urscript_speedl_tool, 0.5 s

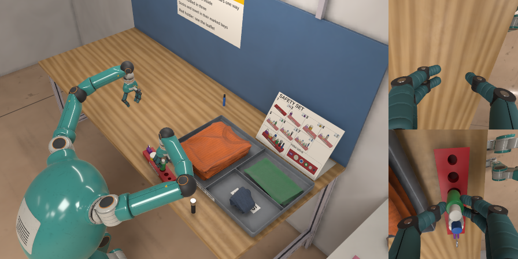R -169 1399 1270, -14 98 15, -85 -4 -53, 20, tips 0 -18 144, 12 19 146, -12 19 146. L -366 1308 1655, -1 100 0, -69 0 -72, 42, tips 0 30 146, 12 -29 147, -12 -29 147. Base. Camera 1488, -1 68 74, 100 1 0

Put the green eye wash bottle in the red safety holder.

speedl(in_tool([0.005, 0.002, 0.008, -0.01, -0.02, 0.00]), a=5) # right
rq_move(244) # right
set_thumb([0.000, 0.000, 0.000]) # right
set_index([0.000, 0.000, 0.000]) # right
set_middle([0.000, 0.000, 0.000]) # right
speedl(in_tool([0.000, 0.000, 0.000, 0.00, 0.00, 0.00]), a=5) # left
rq_move(171) # left
set_thumb([0.000, 0.000, 0.000]) # left
set_index([0.000, 0.000, 0.000]) # left
set_middle([0.000, 0.000, 0.000]) # left
set_base([0.000, 0.000, 0.000])
